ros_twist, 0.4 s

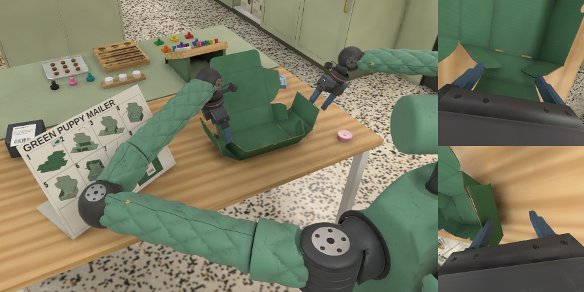R 712 -231 91, 13 43 -89, 4 -90 -43, 75. L 724 172 94, 1 -23 -97, -100 2 -2, 110. Base. Camera -271 667 910, 70 -34 -62, -44 -90 0

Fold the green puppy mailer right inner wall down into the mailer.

right_twist: {linear: {x: -0.018, y: 0.077, z: 0.032}, angular: {x: 0.19, y: -0.01, z: 0.05}}
right_gripper: {position: 0.076}
left_twist: {linear: {x: 0.000, y: 0.000, z: 0.000}, angular: {x: 0.00, y: 0.00, z: 0.00}}
left_gripper: {position: 0.110}
cmd_vel: {linear: {x: 0.000, y: 0.000}, angular: {z: 0.000}}
